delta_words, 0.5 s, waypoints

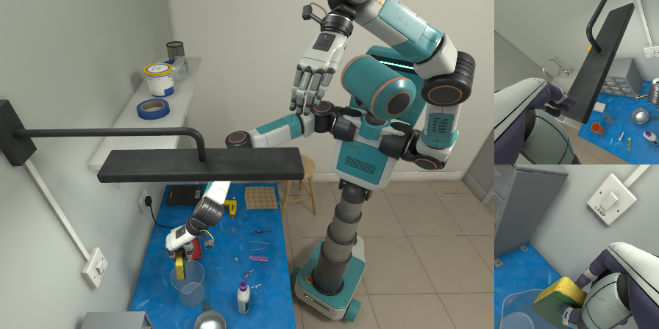R -231 851 548, -4 100 -1, -98 -4 -20, 5, tips 15 31 122, 15 67 123, 7 36 85, -8 30 76, -18 31 69. L 132 298 597, 0 100 0, 59 0 81, 93, tips 15 10 122, 21 -103 119, 4 -105 123, -13 -106 119, -28 -102 98. Camera 1108, -1 63 77, 100 1 0

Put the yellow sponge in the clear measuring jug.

R right 1 down 36 near 2 tipaway 0 close 5t500504500i500498500m500500501r500500500l500500501 L right 0
